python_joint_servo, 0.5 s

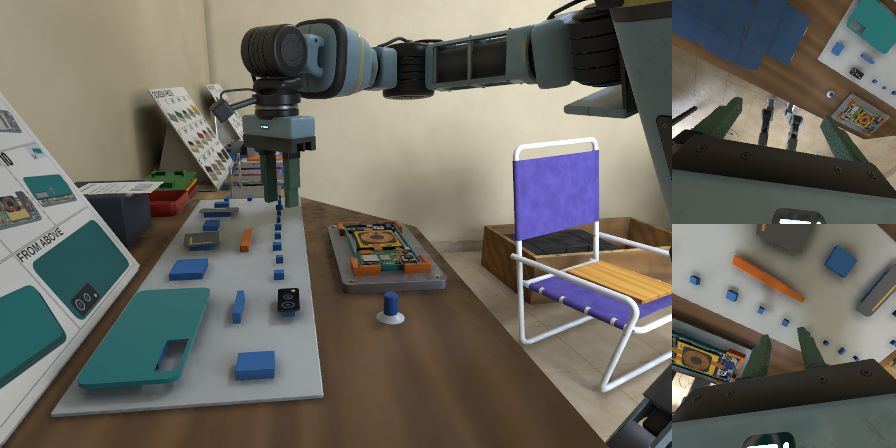R joints 105 69 -69 99 85 -96 3, 503 -427 53, 0 0 -100, 45 -89 0, 38. L joints 140 19 -74 86 -75 112 -108, 500 73 284, 0 0 -100, 0 -100 0, 110. Torso joints 320. Base. Camera 669 261 226, -33 -90 -30, -94 35 -1
right.servo_j([1.832, 1.196, -1.199, 1.735, 1.475, -1.672, 0.047])
right.gripper.move(0.038)
left.servo_j([2.435, 0.330, -1.291, 1.500, -1.302, 1.952, -1.880])
left.gripper.move(0.110)
torso.move(0.320)
base.move(0.000, 0.000, 0.000)

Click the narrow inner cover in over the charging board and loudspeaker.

right.servo_j([1.845, 1.138, -1.176, 1.463, 1.437, -1.679, 0.155])
